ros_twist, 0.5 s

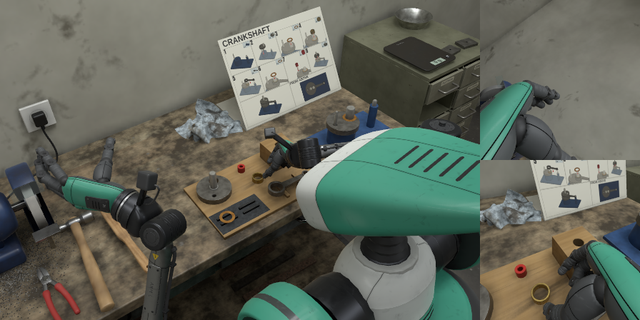R 539 -181 68, 43 32 -84, 60 -80 0, 29, tips 15 16 125, 15 77 125, 6 43 74, -10 40 66, -22 39 60. L 506 304 423, 94 -31 17, -29 -95 -11, 96, tips 15 12 123, 21 -106 124, 4 -106 125, -13 -107 122, -28 -104 102. Base. Camera -171 461 938, 60 -46 -66, -63 -77 -3

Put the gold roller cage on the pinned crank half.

right_twist: {linear: {x: 0.034, y: 0.031, z: -0.068}, angular: {x: 0.00, y: 0.00, z: -0.02}}
right_gripper: {position: 0.029}
right_thumb: {thumb_x: 0.000, thumb_y: 0.000, thumb_z: 0.000}
right_index: {index_x: 0.000, index_y: 0.000, index_z: 0.000}
right_middle: {middle_x: 0.000, middle_y: 0.000, middle_z: 0.000}
right_ring: {ring_x: 0.000, ring_y: 0.000, ring_z: 0.000}
right_little: {little_x: 0.000, little_y: 0.000, little_z: 0.000}
left_twist: {linear: {x: 0.000, y: 0.000, z: 0.000}, angular: {x: 0.00, y: 0.00, z: 0.00}}
left_gripper: {position: 0.096}
left_thumb: {thumb_x: 0.000, thumb_y: 0.000, thumb_z: 0.000}
left_index: {index_x: 0.000, index_y: 0.000, index_z: 0.000}
left_middle: {middle_x: 0.000, middle_y: 0.000, middle_z: 0.000}
left_ring: {ring_x: 0.000, ring_y: 0.000, ring_z: 0.000}
left_little: {little_x: 0.000, little_y: 0.000, little_z: 0.000}
cmd_vel: {linear: {x: 0.000, y: 0.000}, angular: {z: 0.000}}
